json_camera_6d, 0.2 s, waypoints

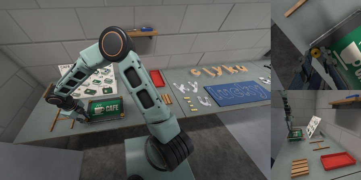R -340 200 616, 1 63 77, 21 -76 62, 25. Base. Head -8 50. Camera 691, 0 -64 -77
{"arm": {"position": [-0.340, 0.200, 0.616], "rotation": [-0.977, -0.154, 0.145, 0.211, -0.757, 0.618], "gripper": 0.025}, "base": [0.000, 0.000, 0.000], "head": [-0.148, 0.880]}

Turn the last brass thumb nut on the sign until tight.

{"arm": {"position": [-0.343, 0.200, 0.617], "rotation": [-0.758, -0.499, 0.420, 0.652, -0.586, 0.481], "gripper": 0.000}, "base": [0.000, 0.000, 0.000], "head": [-0.147, 0.879]}
